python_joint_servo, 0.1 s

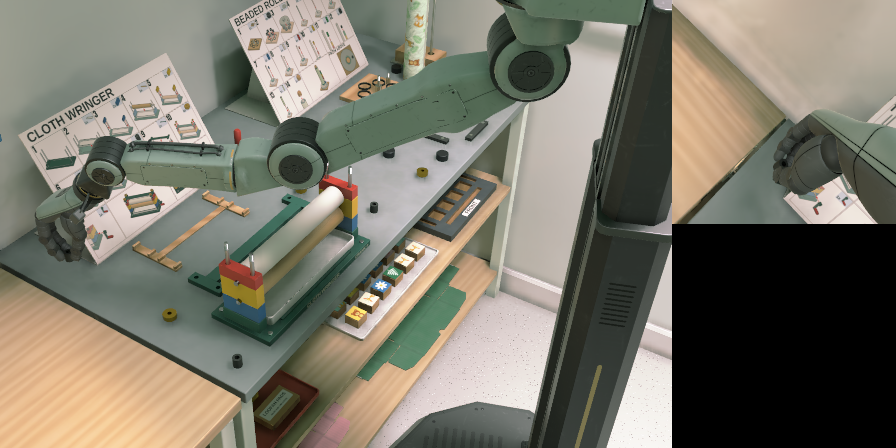R joints -7 55 35 -11 -55 19, 894 87 76, 0 0 -100, 99 -15 0, 7, tips 19 44 149, 31 71 149, 8 70 149, -14 51 68. Torso joints 629. Base. Camera 112 1189 1119, 17 -77 -62, -98 -22 0
arm.servo_j([-0.124, 0.959, 0.616, -0.198, -0.958, 0.338])
arm.gripper.move(0.007)
arm.move_thumb(0.019, 0.044, 0.149)
arm.move_index(0.031, 0.071, 0.149)
arm.move_middle(0.008, 0.070, 0.149)
arm.move_ring(-0.014, 0.051, 0.068)
torso.move(0.629)
base.move(0.000, 0.000, 0.000)

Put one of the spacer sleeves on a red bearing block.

arm.servo_j([-0.124, 0.964, 0.589, -0.201, -0.937, 0.343])
arm.gripper.move(0.000)
arm.move_thumb(0.020, 0.053, 0.146)
arm.move_index(0.030, 0.067, 0.148)
arm.move_middle(0.008, 0.067, 0.148)
arm.move_ring(-0.014, 0.052, 0.068)
torso.move(0.655)
